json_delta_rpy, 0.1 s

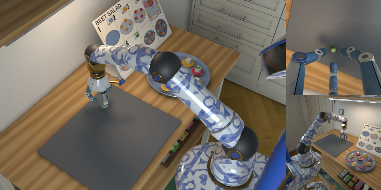R 630 9 57, -1 0 -100, 0 100 0, 33, tips 0 -24 147, 21 12 146, -21 12 146. Base. Camera -30 672 1127, 38 -55 -75, -82 -57 0

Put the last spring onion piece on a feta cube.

{}
